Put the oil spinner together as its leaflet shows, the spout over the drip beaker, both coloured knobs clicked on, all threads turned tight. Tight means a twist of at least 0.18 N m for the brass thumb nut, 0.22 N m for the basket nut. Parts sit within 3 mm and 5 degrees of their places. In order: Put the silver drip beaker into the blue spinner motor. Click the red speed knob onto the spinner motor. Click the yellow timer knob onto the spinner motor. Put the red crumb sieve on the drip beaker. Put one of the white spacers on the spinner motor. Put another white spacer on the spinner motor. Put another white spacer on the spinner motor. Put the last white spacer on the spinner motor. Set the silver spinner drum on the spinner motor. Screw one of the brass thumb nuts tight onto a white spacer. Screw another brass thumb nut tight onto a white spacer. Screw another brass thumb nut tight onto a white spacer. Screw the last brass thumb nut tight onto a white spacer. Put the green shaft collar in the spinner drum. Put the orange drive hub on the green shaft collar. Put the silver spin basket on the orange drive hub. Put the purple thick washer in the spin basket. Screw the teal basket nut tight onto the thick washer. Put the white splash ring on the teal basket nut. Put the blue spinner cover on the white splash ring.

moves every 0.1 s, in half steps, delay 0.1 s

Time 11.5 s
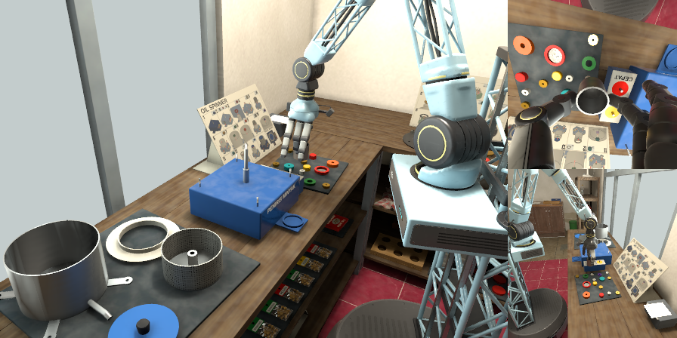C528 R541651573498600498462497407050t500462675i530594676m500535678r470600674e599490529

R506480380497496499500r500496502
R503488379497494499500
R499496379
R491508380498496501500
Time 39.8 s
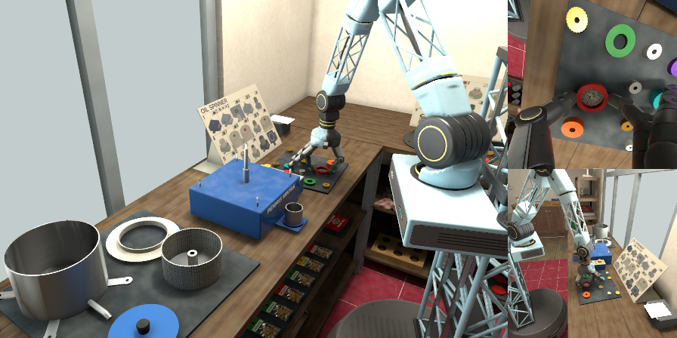C528 R564686599498600500402498521052t500460676i530621660m500536678r470619662e588510559

R500496500500498500500t500510498i500492506m500484496r500493505
R499474498500494500500i500495504r500493505
R499448492500488500500i500499501r500493505
R496424471500474500500r500492505
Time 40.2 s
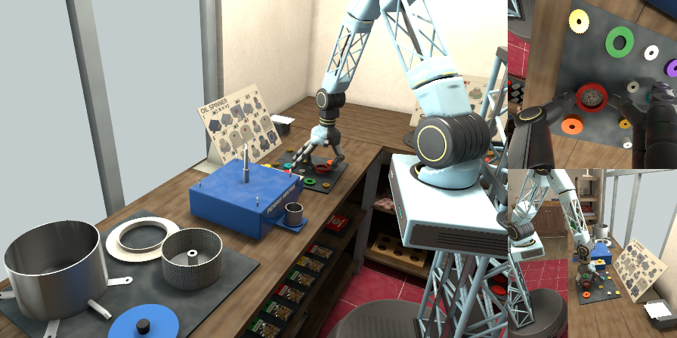C528 R564682598498600500402498518051t500461676i530609670m500535678r470612668e589509557

R490410450500458500500i500499500r500494504
R482410432500452500500
R478416418499450498500r500497502
R474428407499450498500
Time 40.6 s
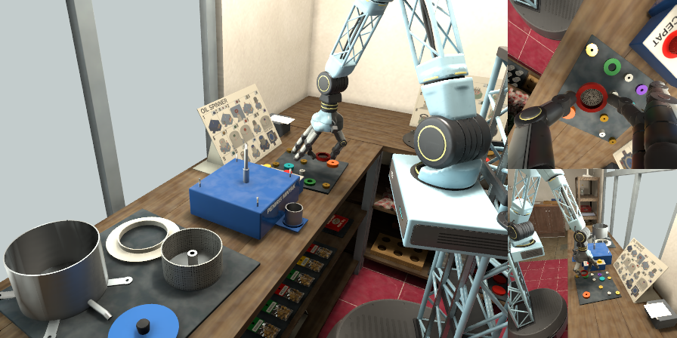C528 R562664587498600500401498488051t500461676i530604673m500535678r470605672e597496542

R469438400499452498500i500505497r500499500
R465452396497452499500
R458462392497452499500
R455476389498452501500r500497501
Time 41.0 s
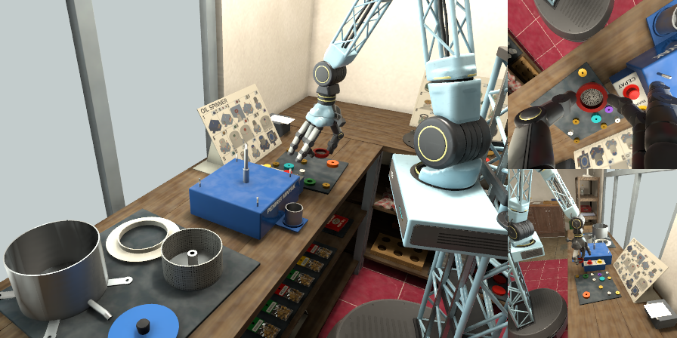C528 R554651563499600500414499450051t500461676i530607671m500535678r470603673e603486519

R455488384498454501500r500495502
R454502387497454499500
R451514388497454499500r500495502
R450526391498456501500
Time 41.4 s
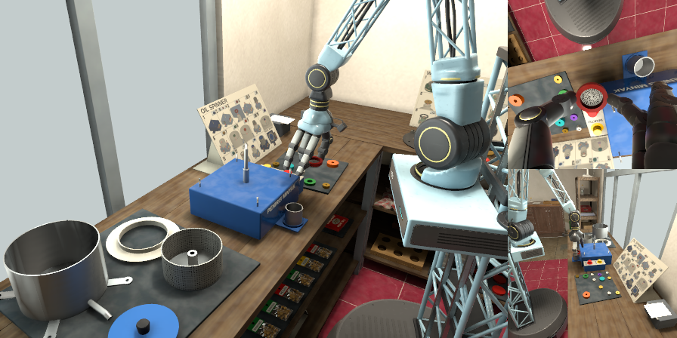C528 R546650542500600500433500426051t500461676i530608670m500535678r470598675e603484512

R450534393498456501500
R451542399496458502500
R450544413496460502500
R457538435498470501500
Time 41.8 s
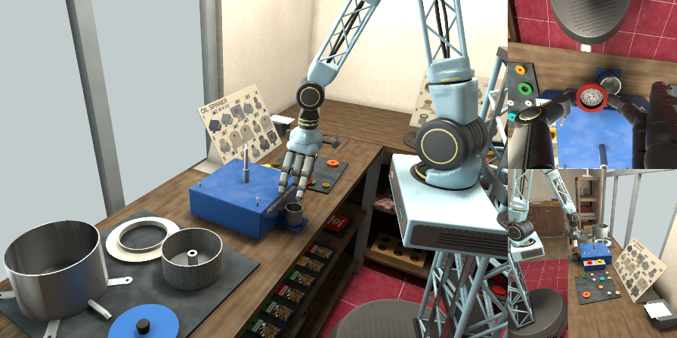C528 R536657520500600499459499409051t500461676i530608670m500535678r470596676e593486512

R469528457498480501500
R482516477498490501500
R492506492
R499502498499498503500
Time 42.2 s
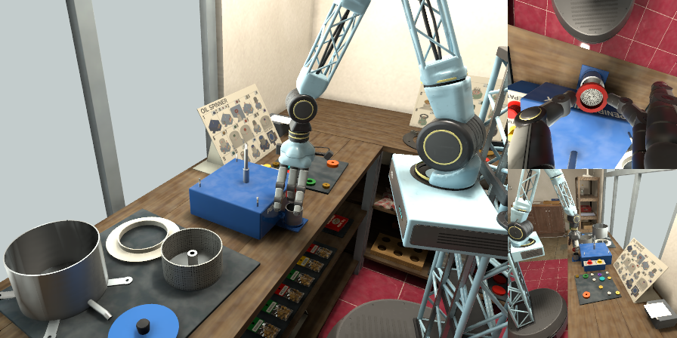C528 R530663512500600499471499404051t500461676i530608670m500535678r470596676e582490514

R500500500
hold
hold
hold
R502514499
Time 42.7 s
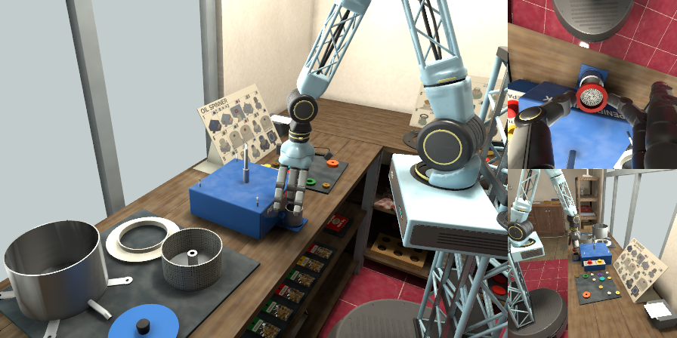C528 R530663512499600499472498404051t500461676i530608670m500535678r470596676e583490514

R502530499
R500536500499500498500
R502534499
R500524500
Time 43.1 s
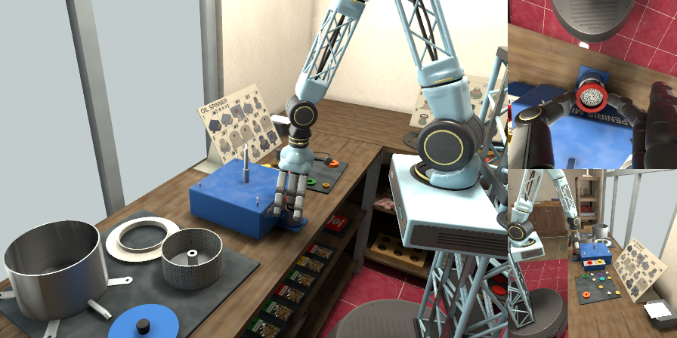C528 R530668512500600498472498404051t500461676i530608670m500535678r470596676e577493516

R499516498
R500512500
R500514500
R500510500
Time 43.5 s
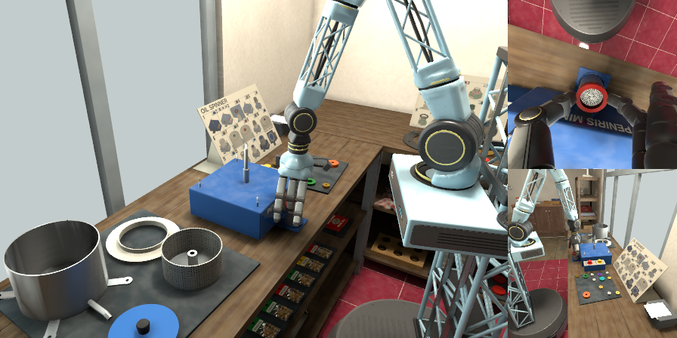C528 R530672512500600498472498404051t500461676i530608670m500535678r470596676e572495517

hold
hold
hold
R500502500500496500500t500505499m500492498
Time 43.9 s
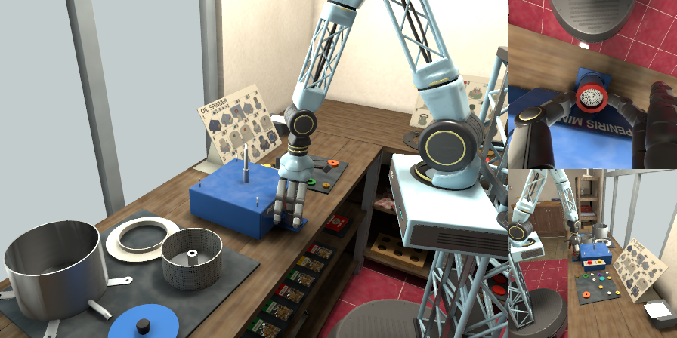C528 R530673512500600498472498404051t500461676i530608670m500535678r470596676e571496517

R500502500500492500500t500499500m500499500
R500502500500492500500m500501500
Rt500499500
Rt500499500m500501500
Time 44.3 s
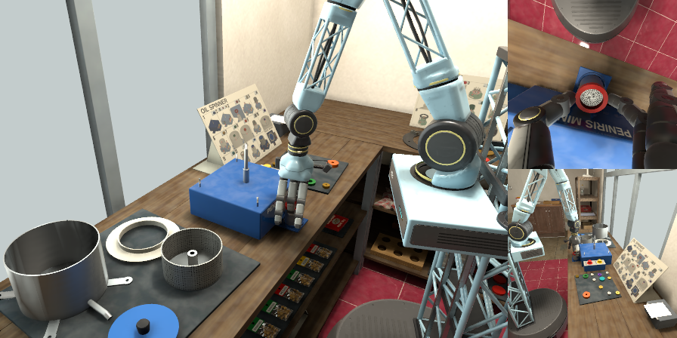C528 R530673512500600498476498403054t500459676i530608670m500536678r470596676e571496517

Rt500499500m500501500
Rt500495500i500501499m500505500r500502499
Rt500494500i500508494m500507500r500514492
Rt500496500i500511492m500505500r500517491
R501488502t500504500i500517486m500496500r500526483
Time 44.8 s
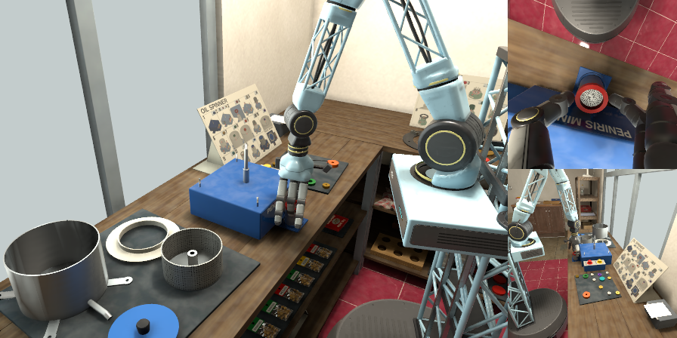C528 R530673512500600498476498403063t500455676i530609670m500541678r470603672e571496517

R501464502t500509500m500490500
R503440503500504500500t500512500i500509492m500488500
R504426509500512500500t500512500m500489500
R510424528500524500500t500511500m500496500
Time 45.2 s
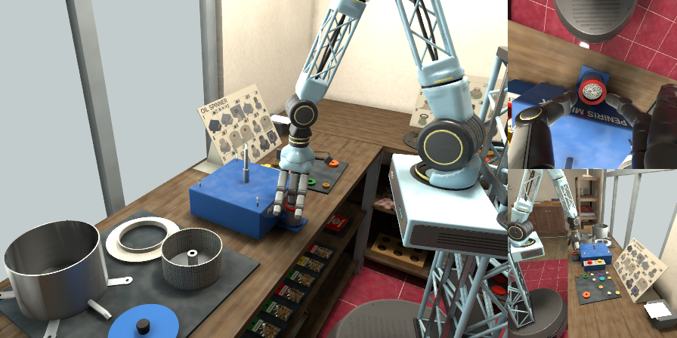C528 R530662513500600499473499404043t500465676i530620661m500531678r470624657e584490514

R520428563498538501500t500505500m500496500
R526438593498546501500t500501500m500500501
R530454611500552500500t500502499i500503498m500494499r500499501
R528472618499552498500t500501500i500504497m500499500r500500499
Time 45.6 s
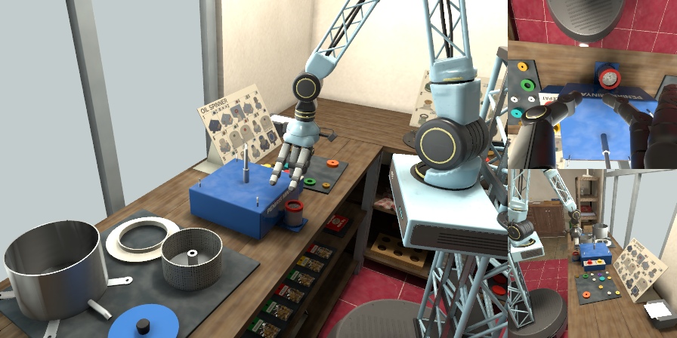C528 R535650527498600498448498415036t500470676i530621660m500528678r470625657e597485511

R530488622499552498500m500498499
R528502627500550500500t500504499i500499500m500494498r500499501
R527514625502548499500t500501500i500500499m500500501r500503497
R527524621502546499500t500502500i500501499m500497500r500504497e491522567
